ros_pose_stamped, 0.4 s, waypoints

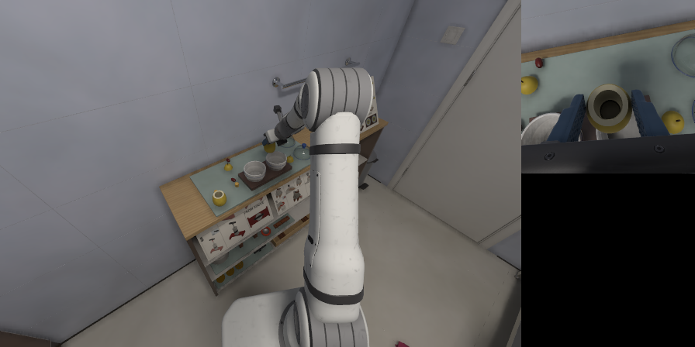R 743 -26 968, 61 24 -76, 35 -94 -1, 51. Camera 4 137 1502, 71 -11 -70, -16 -99 0
pose: {position: {x: 0.7427, y: -0.0256, z: 0.9682}, orientation: {x: -0.922, y: -0.167, z: -0.342, w: 0.066}}
gripper: {position: 0.0505}

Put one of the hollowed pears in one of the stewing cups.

pose: {position: {x: 0.7277, y: -0.0565, z: 0.9097}, orientation: {x: -0.927, y: -0.140, z: -0.343, w: 0.055}}
gripper: {position: 0.0488}
